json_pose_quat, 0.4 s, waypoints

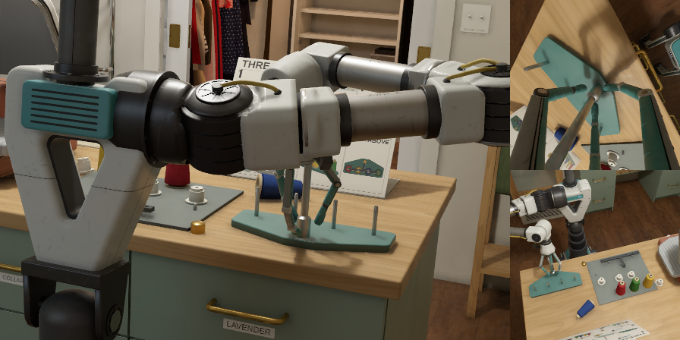R 414 -238 945, 37 -4 -93, -37 91 -19, 39, tips 0 -26 199, 23 13 199, -23 13 199. Base. Camera -1018 -604 1414, 92 30 -25, 32 -94 6
{"arm": {"position": [0.414, -0.238, 0.945], "rotation": [0.180, -0.203, 0.961, -0.060], "gripper": 0.039, "thumb": [0.000, -0.026, 0.199], "index": [0.023, 0.013, 0.199], "middle": [-0.023, 0.013, 0.199]}, "base": [0.000, 0.000, 0.000]}

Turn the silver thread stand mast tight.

{"arm": {"position": [0.414, -0.240, 0.945], "rotation": [0.190, -0.402, 0.896, -0.019], "thumb": [0.000, -0.025, 0.199]}}
